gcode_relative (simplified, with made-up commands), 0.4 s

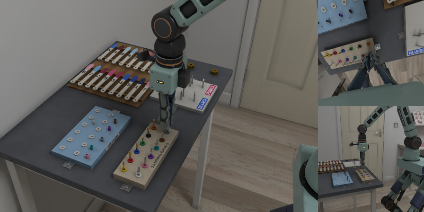R 435 -122 60, 0 0 -100, -16 -99 0, 8. Base. Camera 272 603 686, 19 -77 -61, -96 -26 2

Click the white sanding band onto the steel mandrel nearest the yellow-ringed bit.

G91 G1 X0.0 Y0.0 Z0.0 A0.0 B0.0 C0.0 S14.0
